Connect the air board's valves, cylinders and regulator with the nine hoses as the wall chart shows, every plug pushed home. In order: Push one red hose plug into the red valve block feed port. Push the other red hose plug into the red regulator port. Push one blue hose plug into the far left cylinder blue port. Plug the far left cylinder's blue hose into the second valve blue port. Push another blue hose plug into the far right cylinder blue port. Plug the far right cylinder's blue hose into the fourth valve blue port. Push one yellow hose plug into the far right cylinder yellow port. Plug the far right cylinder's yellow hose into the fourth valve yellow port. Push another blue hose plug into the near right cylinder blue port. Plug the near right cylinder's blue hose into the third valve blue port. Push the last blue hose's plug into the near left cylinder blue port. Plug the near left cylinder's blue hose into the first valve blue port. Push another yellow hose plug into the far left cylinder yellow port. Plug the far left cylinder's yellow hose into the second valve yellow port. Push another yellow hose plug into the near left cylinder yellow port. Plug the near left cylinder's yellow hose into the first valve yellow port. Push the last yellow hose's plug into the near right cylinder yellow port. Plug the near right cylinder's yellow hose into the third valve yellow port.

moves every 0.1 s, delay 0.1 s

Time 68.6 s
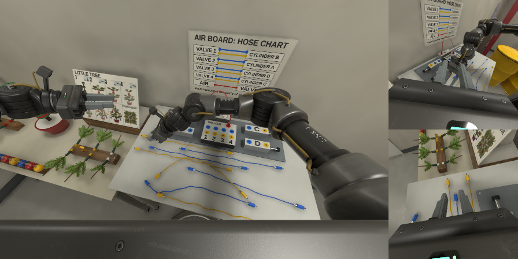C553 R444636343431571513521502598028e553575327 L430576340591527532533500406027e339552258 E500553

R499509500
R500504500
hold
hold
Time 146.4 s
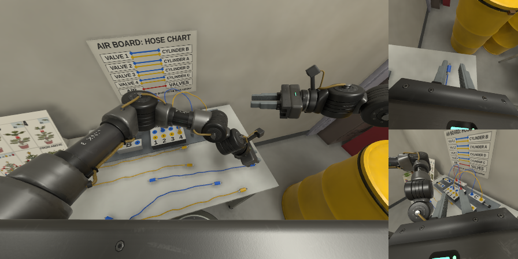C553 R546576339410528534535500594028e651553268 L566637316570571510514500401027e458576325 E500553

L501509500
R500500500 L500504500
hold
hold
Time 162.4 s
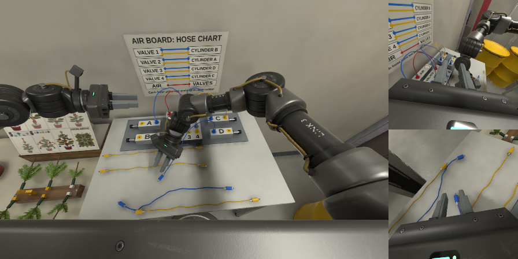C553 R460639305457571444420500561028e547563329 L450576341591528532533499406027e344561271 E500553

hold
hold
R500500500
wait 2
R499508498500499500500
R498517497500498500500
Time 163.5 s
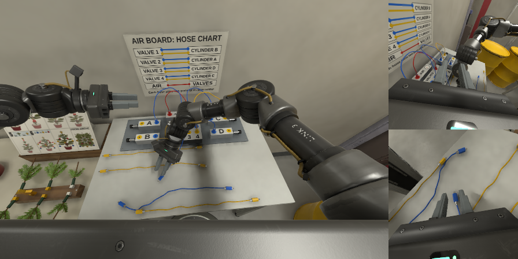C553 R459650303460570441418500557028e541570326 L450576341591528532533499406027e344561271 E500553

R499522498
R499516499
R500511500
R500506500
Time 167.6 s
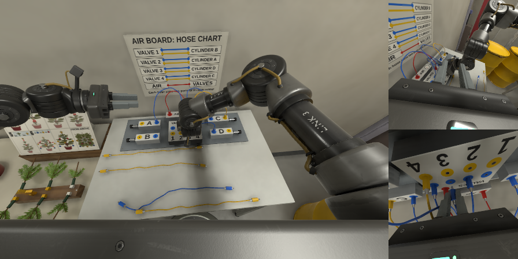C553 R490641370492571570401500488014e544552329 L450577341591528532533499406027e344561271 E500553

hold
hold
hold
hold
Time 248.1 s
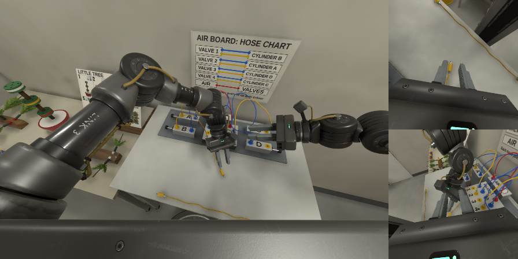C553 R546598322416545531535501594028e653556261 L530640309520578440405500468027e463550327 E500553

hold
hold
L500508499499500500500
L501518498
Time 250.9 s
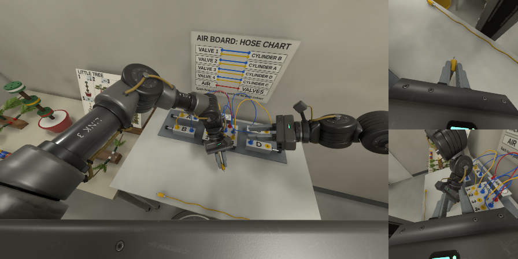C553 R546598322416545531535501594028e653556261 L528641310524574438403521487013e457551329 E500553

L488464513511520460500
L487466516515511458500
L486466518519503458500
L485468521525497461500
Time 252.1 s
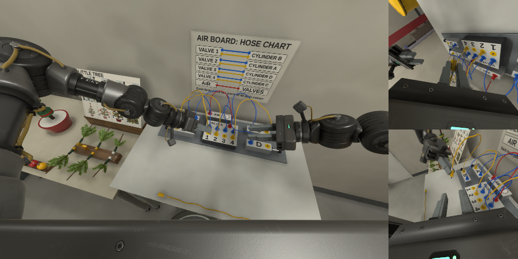C553 R546598322416545531535501594028e653556261 L512610338581555519454541578013e402540327 E500553

L507533541525474525500e586482516
L510544537512468522500e607491513
L511547533502467515500e603507506
L509546523498476508500e568525501
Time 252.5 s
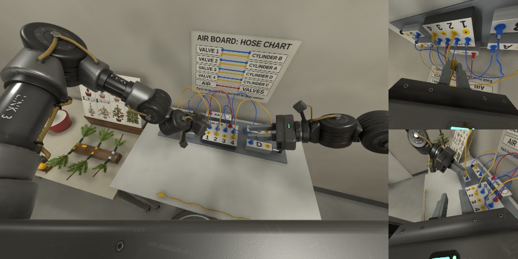C553 R546598322416545531535501594028e653556261 L514623353550564558423502564013e435538332 E500553

L505543515498487503500e539530501
L501534508e514526500
L500526505e500526502
L501516502e494521501
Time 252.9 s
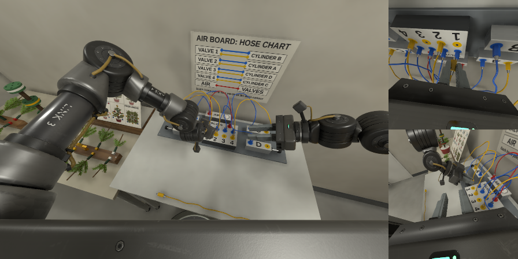C553 R546598322416545531535501594028e653556261 L517638359537567564414500550013e444548332 E500553

L502510501e493517501
Le496509500
L500502500
hold
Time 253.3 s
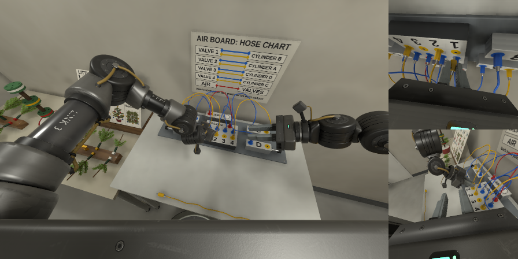C553 R546598322416545531535501594028e653556261 L517641360537567564414500550013e442553332 E500553

hold
hold
hold
L500501500
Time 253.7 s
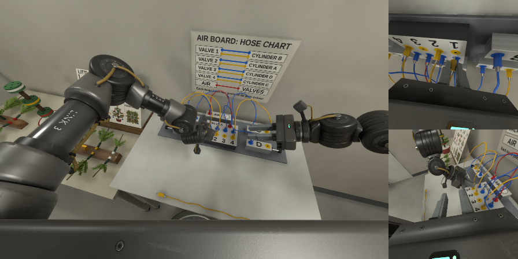C553 R546598322416545531535501594028e653556261 L517641360537567564414500550013e442553332 E500553

L499503500
L499505500
L499506500
L499506500
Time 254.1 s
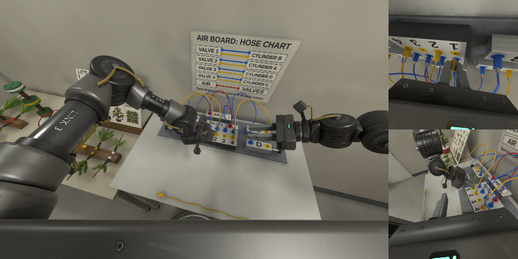C553 R546598322416545531535501594028e653556261 L517643360537567564414500550013e442554332 E500553

L500506499
L500505499
L500506500
L499506500
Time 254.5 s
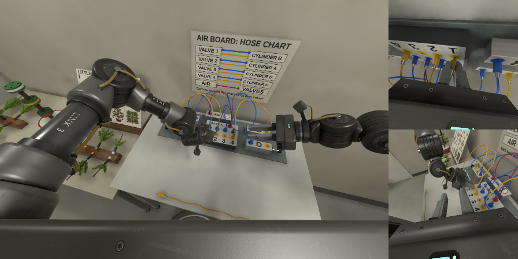C553 R546598322416545531535501594028e653556261 L517645360537567564414500550013e442555332 E500553

R500500500 L499507500
L500509500
L500510500499500501500e498510500
L500511500e496514499
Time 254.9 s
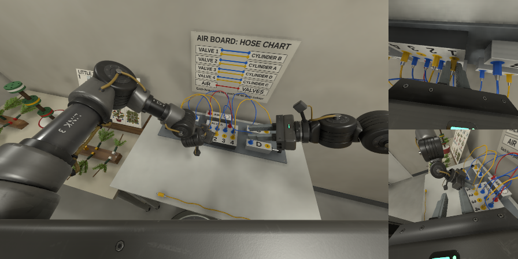C553 R546598322416545531535501594028e653556262 L517646360538566565414500550013e442557332 E500553

L499511500e495515498
L500501501499500500500e502499499
hold
hold
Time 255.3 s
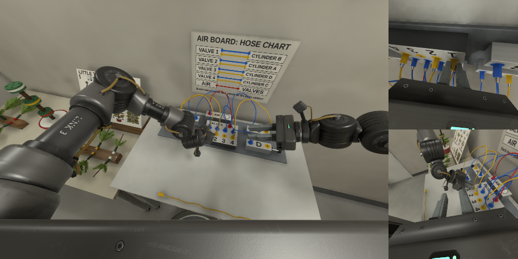C553 R546598322416545531535501594028e653556262 L517646360538566565413500550013e442558332 E500553

L500501500
hold
hold
L500499500499500501500
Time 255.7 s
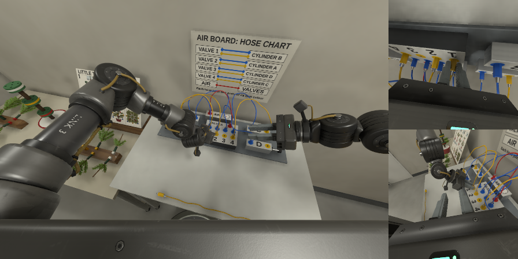C553 R546597322416545531535501594028e653556261 L517646360538567564413500550013e442558332 E500553

hold
L500498500
hold
hold
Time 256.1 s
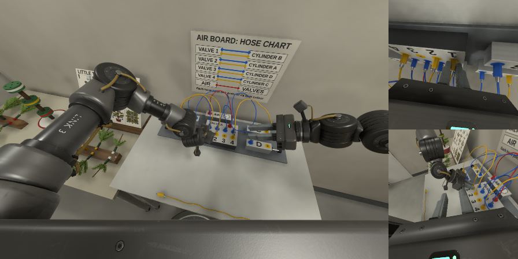C553 R546598322416545531535501594028e653556261 L517646360537568564413500550013e442557332 E500553

hold
hold
hold
L500500500500500500500
hold
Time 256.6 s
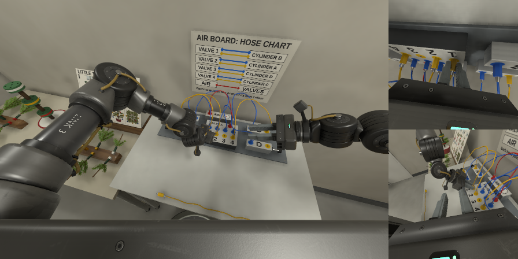C553 R546597322416545531535501594028e653556261 L517646360537568563414500550013e442557332 E500553

hold
hold
L500500499500500500515
L500500499500500500511
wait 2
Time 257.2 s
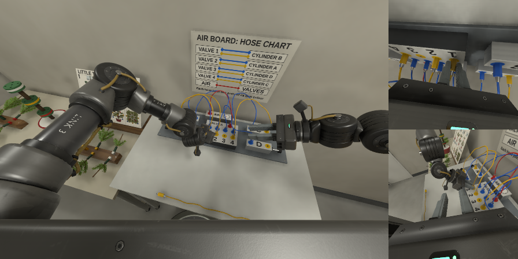C553 R546598322416545531535501594028e653556261 L517646360537568563413500550020e442557332 E500553

L499499500
R506493500500500501500 L496492495
R515485500501500502500 L493482489
R526473500503500506500 L489469479501502499500
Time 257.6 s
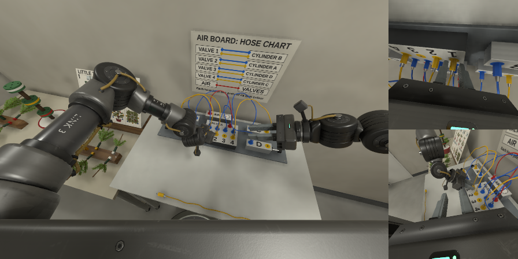C553 R548596322416544531535501594028e654555258 L516645358537568563413500550024e441555332 E500553

R533464499504500510500 L485460471500506500500
R533463499505500511500 L483452463499515500500
R529467499504500510500 L483449456497524500500
R522476500503500507500 L492456451489519492500e449465494
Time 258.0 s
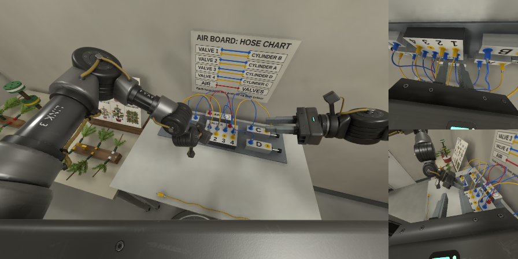C553 R559584322412533533535500594028e656551244 L510629347545568558421500561024e427542332 E500553

R515482501 L505468450479507484503
R510489501501500502500 L518481454470492479500
R508493501 L523490461465483479500
L524496467462478481500
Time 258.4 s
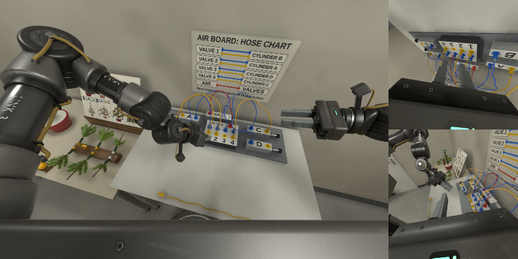C553 R566577322410527534535500594028e657550239 L513617329562570536427533559027e420538331 E500553

R502499500 L524499469461476483500e511506502
L523500470461476486500e515504502
L523501470460475488500e516506502
R500500500 L523501472460473490500e520510503
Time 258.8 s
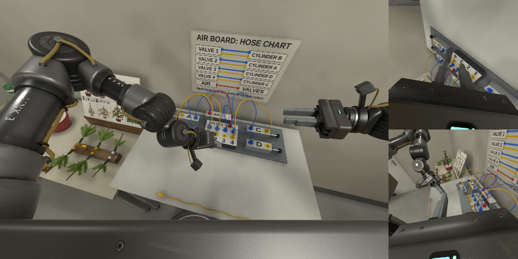C553 R566576322410527534535500594028e657550238 L522617317568571520427568508027e425541332 E500553

L524502475462471492500
L522502477464469493500
L521502478465468494500
L520502479466467494500
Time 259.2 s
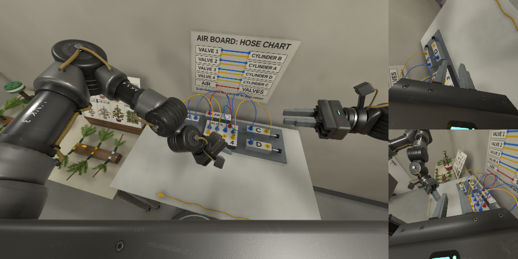C553 R566577322410527534535500594028e656550238 L530618307569571511444563447027e434545332 E500553

L520502479466465495500e533502497
L520502479466465495500e534502497
L522502478467465495500e537503496
Re500501500 L523503477470469495500e537506494
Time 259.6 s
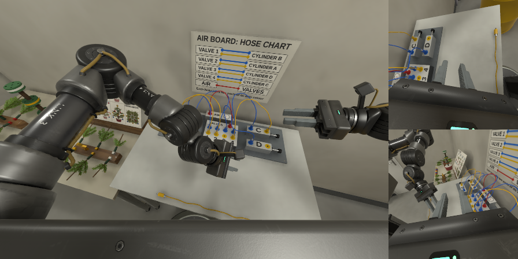C553 R566577322410527534535500594028e657550239 L538618299569571510482531407027e447547331 E500553

L523502476475474496500e538505492
L520503479482482497500e533504492
L516499484490490498500e525499493
L510501489496496499500
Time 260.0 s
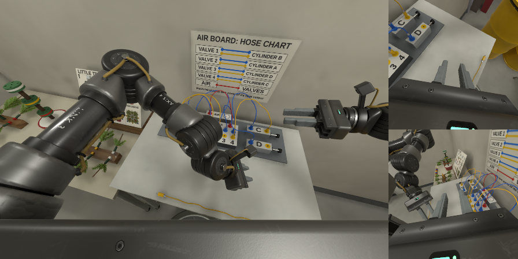C553 R566576322410527534535500594028e656550239 L547619290569571510513502401027e459548328 E500553

L506501493
hold
hold
L500500500
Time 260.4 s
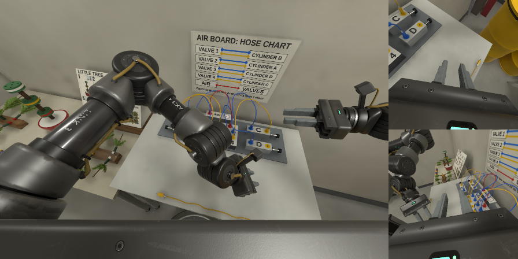C553 R566577322410527534535500594028e657550238 L549620288570571510515500401027e462548327 E500553

hold
hold
B500500498
B500500489
B500500474
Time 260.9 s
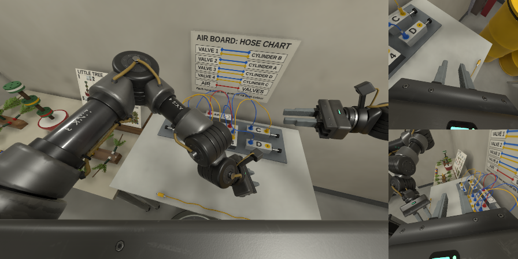C553 R566576322410527534535500594028e657550238 L549620288570571510515500401027e463548327 E500553

R501500499 B500500458
B500500444
R503500498 L502500498 B500500434
B500500428
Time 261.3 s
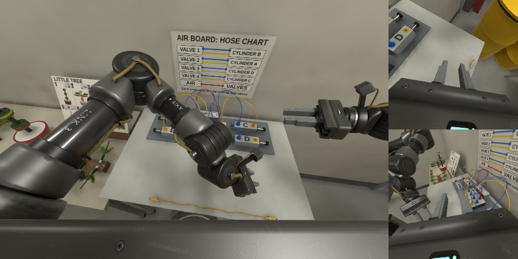C553 R566577322410527534535500594028e656550238 L549620288570571510515500401027e462548327 E500553

R500499499 B500500425
B500500424
B500500428
B500500436
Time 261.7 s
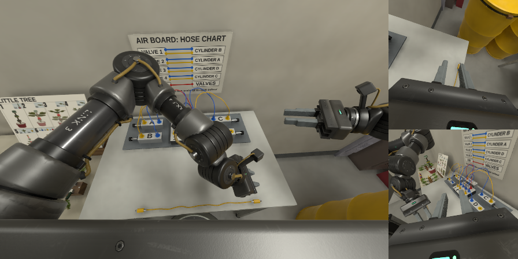C553 R567576322410527534535500594028e656550238 L549620287570571510515500401027e463548327 E500553

B500500447
B500500461
B500500476
R497500501 L498500501
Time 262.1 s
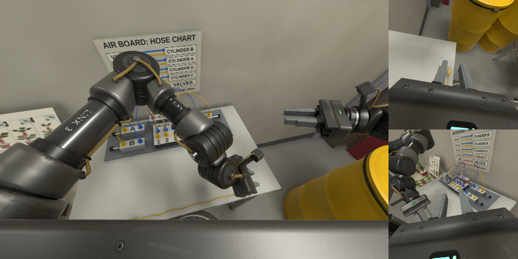C553 R567576322410527534535500594028e656550238 L549620288569571510515500401027e462548327 E500553

L498500501
hold
hold
R500500500
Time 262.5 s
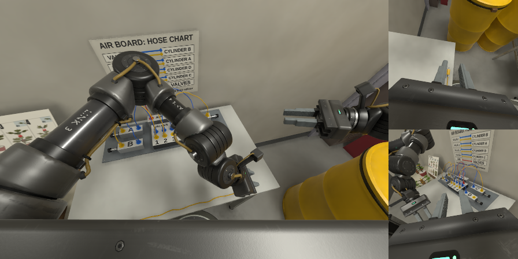C553 R566576322410527534535500594028e657550238 L549620288570571510515500401027e463548327 E500553

hold
hold
hold
L500509500500498500500
L500519499500497500500
